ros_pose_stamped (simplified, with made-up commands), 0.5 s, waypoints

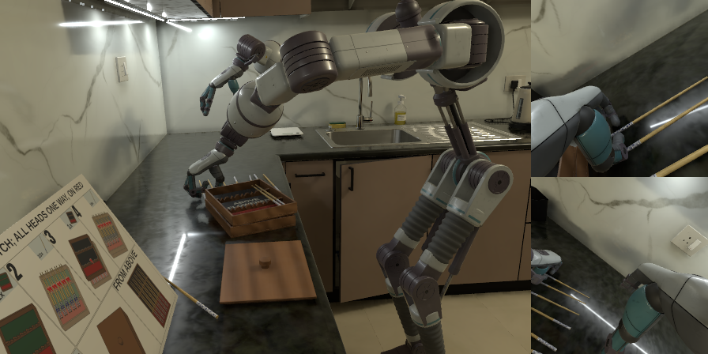R 676 -332 1067, 0 0 -100, 100 0 0, 119, tips 21 -14 152, 30 130 154, 6 130 154. L 782 -54 818, 0 0 -100, -100 -5 0, 5, tips 24 -40 133, 27 -77 135, 9 -54 93. Base. Camera 814 1361 1284, -16 -95 -28, -98 18 -4
right_pose: {position: {x: 0.6763, y: -0.3315, z: 1.0668}, orientation: {x: 0.707, y: 0.707, z: -0.001, w: 0.001}}
right_gripper: {position: 0.1190}
right_thumb: {thumb_x: 0.0213, thumb_y: -0.0136, thumb_z: 0.1519}
right_index: {index_x: 0.0299, index_y: 0.1297, index_z: 0.1536}
right_middle: {middle_x: 0.0057, middle_y: 0.1304, middle_z: 0.1545}
left_pose: {position: {x: 0.7822, y: -0.0544, z: 0.8175}, orientation: {x: -0.723, y: 0.691, z: 0.000, w: 0.002}}
left_gripper: {position: 0.0055}
left_thumb: {thumb_x: 0.0240, thumb_y: -0.0396, thumb_z: 0.1331}
left_index: {index_x: 0.0266, index_y: -0.0770, index_z: 0.1351}
left_middle: {middle_x: 0.0088, middle_y: -0.0540, middle_z: 0.0925}
base: {forward: 0.0000, left: 0.0000, turn_left: 0.000}

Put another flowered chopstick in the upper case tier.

right_pose: {position: {x: 0.6763, y: -0.3316, z: 1.0665}, orientation: {x: 0.707, y: 0.707, z: -0.001, w: 0.001}}
right_index: {index_x: 0.0300, index_y: 0.1295, index_z: 0.1536}
right_middle: {middle_x: 0.0057, middle_y: 0.1302, middle_z: 0.1545}
left_pose: {position: {x: 0.7823, y: -0.0543, z: 0.8124}, orientation: {x: -0.723, y: 0.691, z: -0.001, w: 0.002}}
left_gripper: {position: 0.0053}
left_thumb: {thumb_x: 0.0239, thumb_y: -0.0417, thumb_z: 0.1330}
left_index: {index_x: 0.0266, index_y: -0.0755, index_z: 0.1350}
left_middle: {middle_x: 0.0088, middle_y: -0.0542, middle_z: 0.0921}
